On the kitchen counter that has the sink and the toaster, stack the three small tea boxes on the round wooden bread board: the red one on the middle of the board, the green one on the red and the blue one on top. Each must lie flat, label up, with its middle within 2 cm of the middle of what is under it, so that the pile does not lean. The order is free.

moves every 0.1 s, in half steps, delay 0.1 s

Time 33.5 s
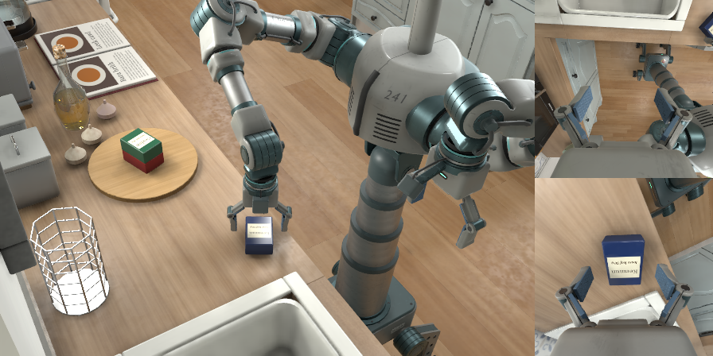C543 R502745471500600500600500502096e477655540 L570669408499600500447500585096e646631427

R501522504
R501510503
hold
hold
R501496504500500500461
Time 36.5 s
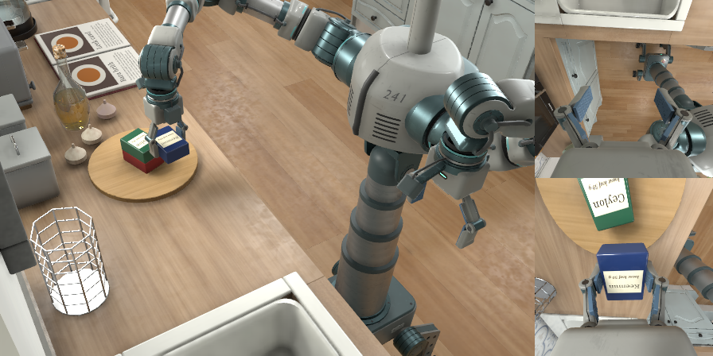C543 R446723517501600500575499566059e467659593 L569669408499600500447500585096e646632427

R433500559500480500500e502512526
R445502550502484501500e499516516
R454500538501486503500e499512510
R471504526
R484508516501496503500
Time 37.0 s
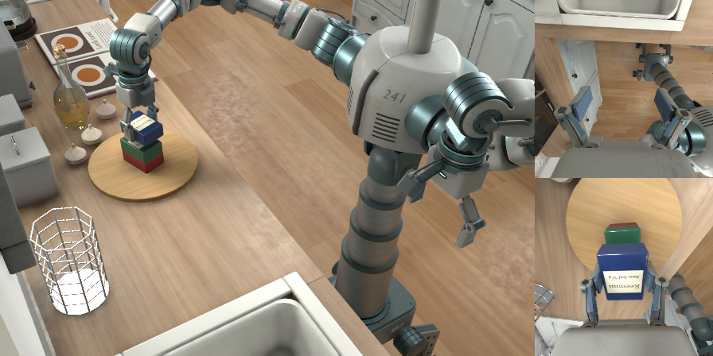C543 R430724530501600500563500577059e468663601 L569669408499600500447500585096e646632427

R494506506
R499500502
R502496501500500500500
hold
R502498501
R504510501
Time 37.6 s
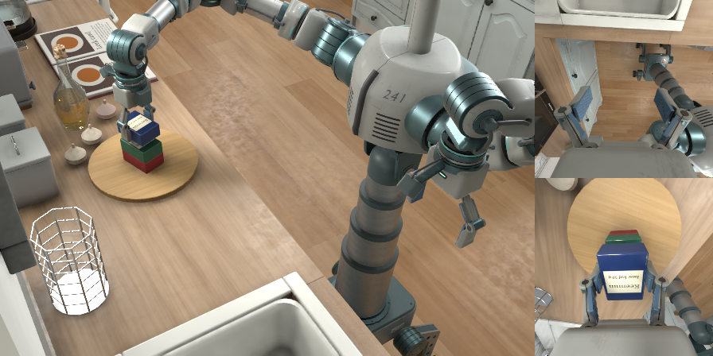C543 R429725531500600500563500578059e468664601 L569669408499600500447500585096e646632427

R504522501
R501522503
R501516503498500499500
R503508503
hold
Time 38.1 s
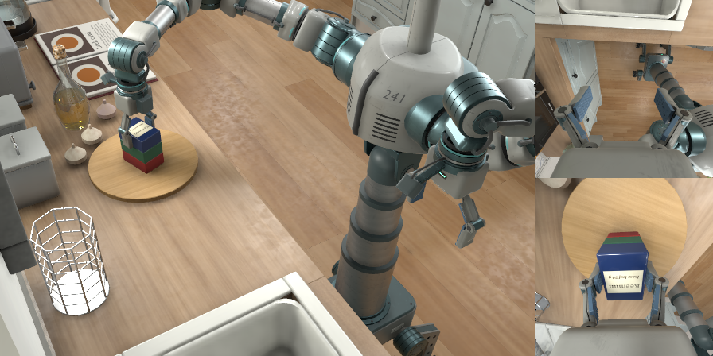C543 R429730531501600500563500578059e467666601 L569669408499600500447500585096e646632427

R501500503500500500497
hold
hold
hold
R502500501500500500517
hold
